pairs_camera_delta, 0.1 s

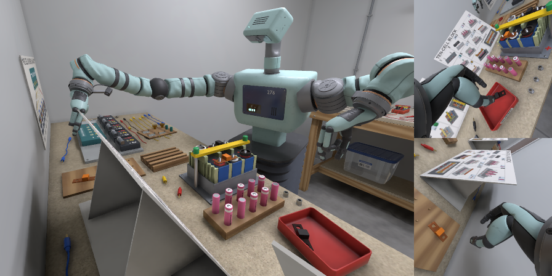R -394 -25 621, -30 93 20, 38 31 -87, 23, tips 12 15 104, 12 64 106, 6 36 62. L 283 40 470, -2 94 34, 98 -4 18, 14, tips 13 -21 105, 13 -58 106, 6 -36 62. Base. Camera 378, 2 -94 -34

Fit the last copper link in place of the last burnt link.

R: position x=-3 y=+57 z=+19 rotation rx=-0.2 ry=+0.0 rz=+0.6 grip=+1 thumb thumb_x=+0 thumb_y=+0 thumb_z=+0 index index_x=+0 index_y=+0 index_z=+0 middle middle_x=+0 middle_y=+0 middle_z=+0 | L: position x=+0 y=+0 z=+0 rotation rx=+0.1 ry=+0.0 rz=+0.1 grip=+1 thumb thumb_x=+0 thumb_y=+0 thumb_z=+0 index index_x=+1 index_y=-1 index_z=+0 middle middle_x=+0 middle_y=+0 middle_z=+0 | base forward=+0 left=+0 turn_left=+0.0
